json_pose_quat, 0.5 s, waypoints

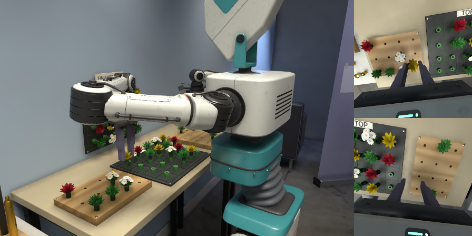R 415 -238 109, 0 1 -100, 10 -100 0, 53. L 386 257 125, 0 1 -100, 10 -100 -1, 37. Base. Camera -281 837 489, 58 -77 -25, -80 -60 0
{"right": {"position": [0.415, -0.238, 0.109], "rotation": [0.003, -0.999, -0.050, -0.002], "gripper": 0.053}, "left": {"position": [0.386, 0.257, 0.125], "rotation": [0.005, -0.999, -0.048, 0.000], "gripper": 0.037}, "base": [0.000, 0.000, 0.000]}

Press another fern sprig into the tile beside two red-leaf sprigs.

{"right": {"position": [0.367, -0.335, 0.105], "rotation": [0.002, -0.999, -0.049, 0.000]}, "left": {"position": [0.382, 0.066, 0.110], "rotation": [0.001, -0.999, -0.048, 0.000], "gripper": 0.035}}
